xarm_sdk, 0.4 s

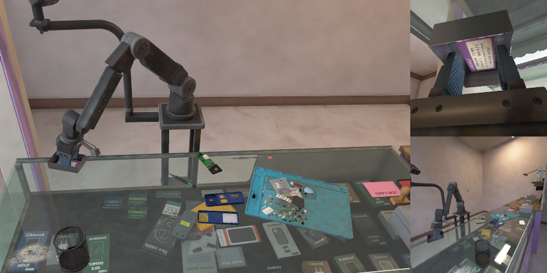R 250 -430 878, -7 -22 -97, 95 -31 0, 46. Camera 1301 -142 1737, -80 16 -59, 14 99 7
arm.set_servo_cartesian([249.8, -430.3, 878.4, 179.8, 13.1, 72.0])
arm.set_gripper_position(419)

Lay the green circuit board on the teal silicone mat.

arm.set_servo_cartesian([249.9, -428.5, 886.6, 180.1, 13.0, 72.3])
arm.set_gripper_position(418)
